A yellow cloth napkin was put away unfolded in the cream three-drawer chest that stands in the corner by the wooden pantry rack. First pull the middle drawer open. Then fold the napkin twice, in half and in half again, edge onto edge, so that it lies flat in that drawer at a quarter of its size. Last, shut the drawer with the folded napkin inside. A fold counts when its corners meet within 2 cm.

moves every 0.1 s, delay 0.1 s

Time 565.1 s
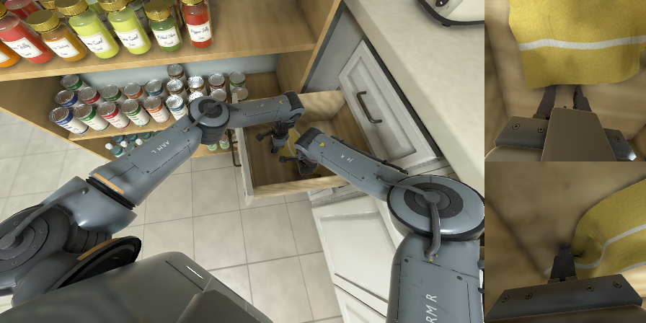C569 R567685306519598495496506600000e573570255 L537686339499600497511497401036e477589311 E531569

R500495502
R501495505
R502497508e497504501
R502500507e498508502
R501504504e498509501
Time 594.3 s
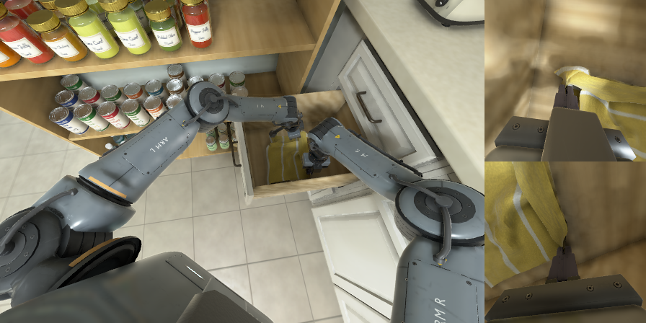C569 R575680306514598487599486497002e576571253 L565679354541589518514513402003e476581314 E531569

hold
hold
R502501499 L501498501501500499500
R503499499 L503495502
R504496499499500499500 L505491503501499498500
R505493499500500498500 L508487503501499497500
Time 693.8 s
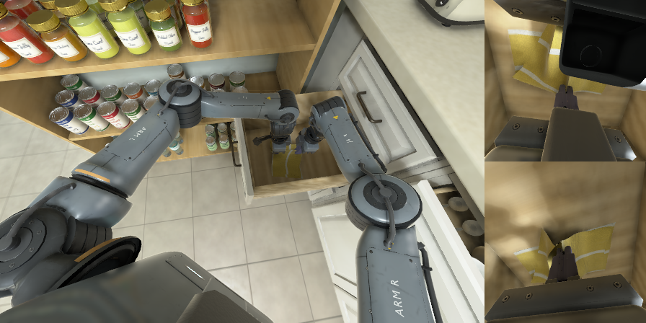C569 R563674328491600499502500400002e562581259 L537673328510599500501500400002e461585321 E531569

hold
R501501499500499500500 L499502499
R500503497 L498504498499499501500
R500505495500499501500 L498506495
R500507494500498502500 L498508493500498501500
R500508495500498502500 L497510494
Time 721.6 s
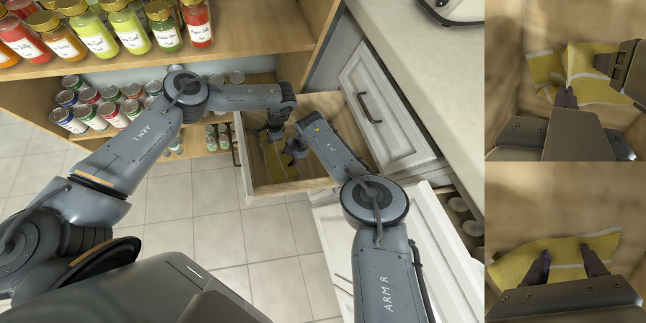C569 R555685324489599497531500405059e562584258 L533676342503600500522499402002e467579319 E531569

R509505495500505499500 L508506497500502500500
R508505495500505499500 L508507498500502501500
R508505495500505498500 L507507498500503501500
R508505495500504498500 L507507497500503500500
R507505495500504499500 L507508498500502500500
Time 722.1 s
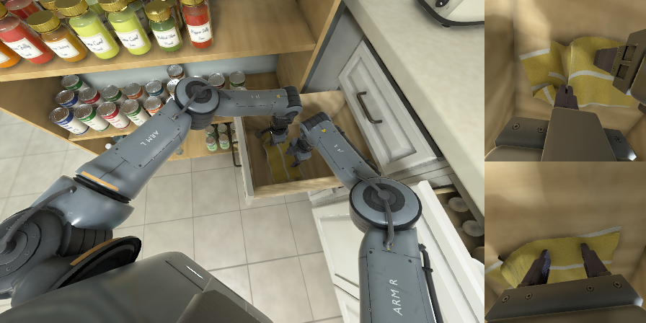C569 R558685323492600498522500403059e565583257 L537680341502600500517499401002e472581316 E531569

R505505495500504499500 L506506499500502501500
R505505496 L505504498
L502503498
R501505497500501500500
hold
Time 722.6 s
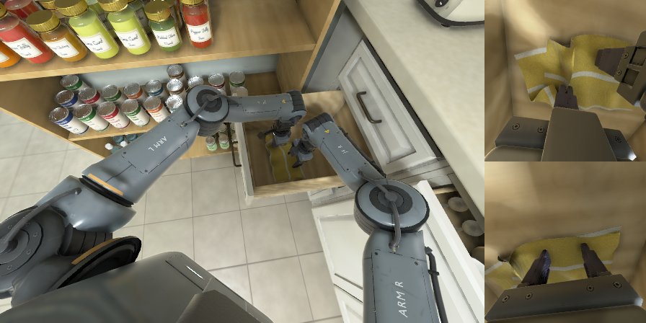C569 R560685323493600499519500402059e567583256 L539682341501600500515499401002e476583313 E531569

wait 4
L499501498
hold
hold
hold
L500501500500501500500
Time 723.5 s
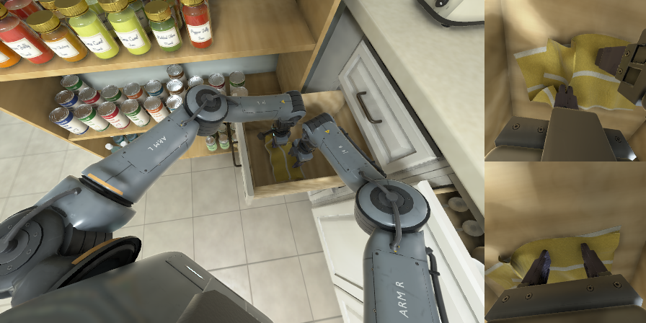C569 R560685323493600499518500402059e567583256 L539682341502600500515500401002e476583313 E531569

L499501502
L499501504
L498501506500501500500
L498502506
L499503506500501500500
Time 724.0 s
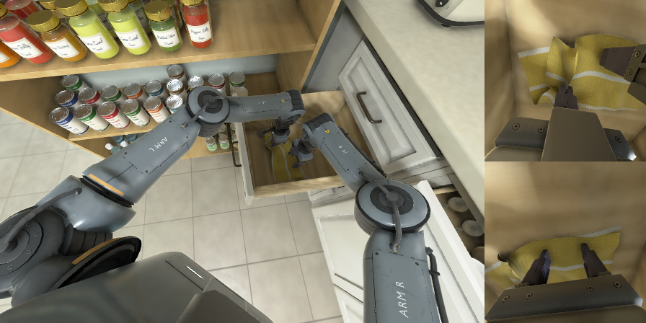C569 R560685323493600499518500402059e567583256 L538682343502600500513499401002e477583313 E531569

L499504505500501500500
L500505502500501500500
L500506501500501500500
L500505500500501500500
hold
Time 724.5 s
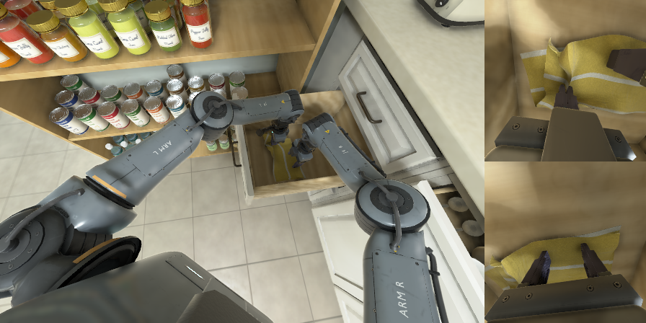C569 R560685323493600499518500402059e567583256 L538685345502600500511499401002e479585311 E531569

hold
hold
L499501499500500500518
hold
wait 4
L500500499500500500515
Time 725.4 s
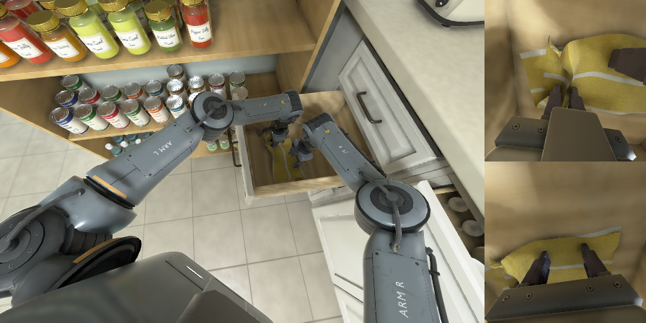C569 R560685323493600499518500402059e567583256 L538685345502600500511499401020e479585311 E531569

L500500500
L500500501500500500511
L500500501
L500500501
L499500500
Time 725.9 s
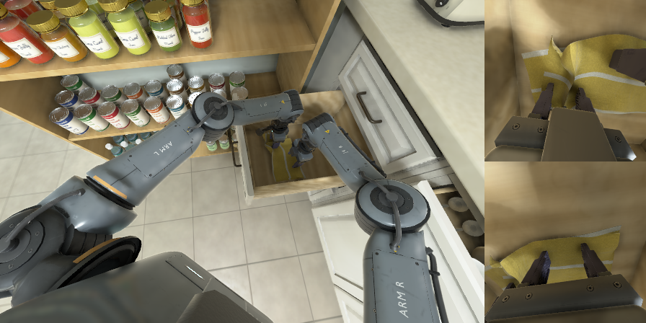C569 R560685323493600499518500402059e567583256 L538685347502600500511500401045e479586310 E531569

L498499499
L498497499
L498495499
L497489499
L496483498
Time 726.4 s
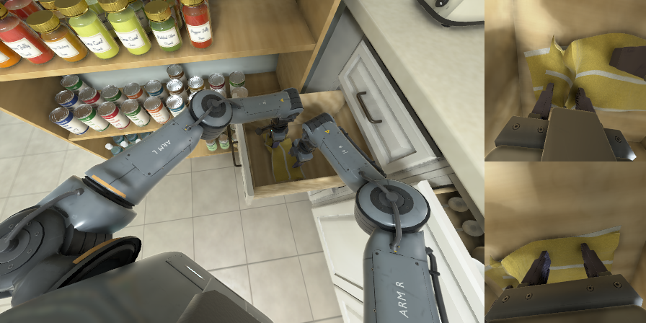C569 R560685323493600499518500402059e567583256 L537682346502600500511500401045e477583313 E531569

L495480497
L494481496
L496488497
hold
hold
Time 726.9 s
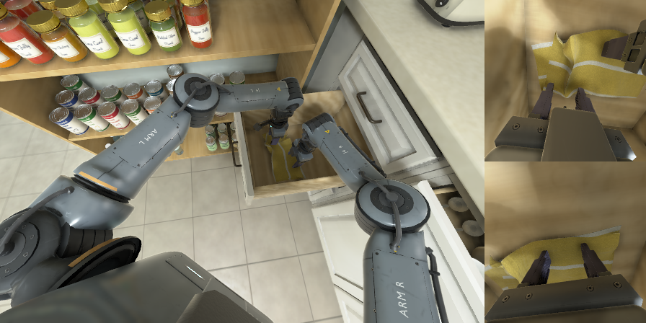C569 R560685323493600499518500402059e567583256 L535674346502600500511500401045e471578317 E531569

hold
L500501499500497500497
L499501500500494500500
L498500502500490499500
L498500502501486499500
